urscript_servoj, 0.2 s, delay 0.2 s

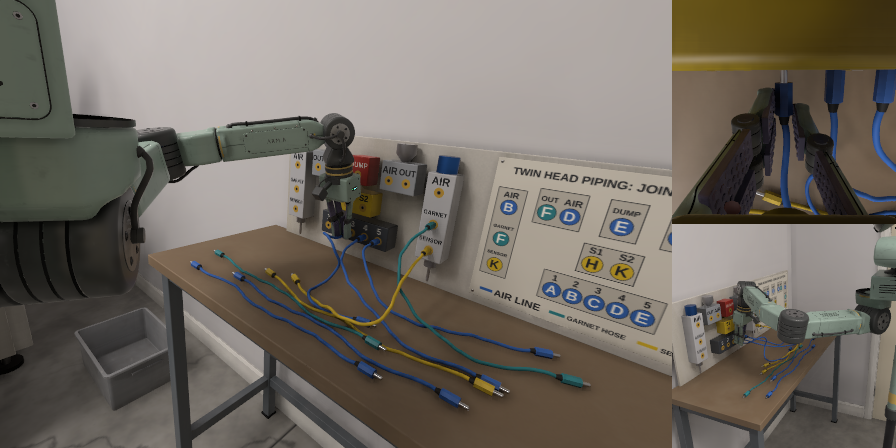R joints -61 94 79 99 -88 -90 -38, 785 99 102, 23 -1 -97, -1 -100 0, 14. Torso joints 618. Base. Camera 166 -353 353, 76 58 -29, 63 -77 8
servoj([-1.0582, 1.6480, 1.3724, 1.7206, -1.5387, -1.5696, -0.6569])
rq_move(226)
set_torso([0.618])
set_base([0.000, 0.000, 0.0000])

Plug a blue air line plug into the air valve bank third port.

servoj([-1.0510, 1.6469, 1.3736, 1.7061, -1.5335, -1.5659, -0.6503])
rq_move(255)
set_base([0.000, 0.000, -0.0001])
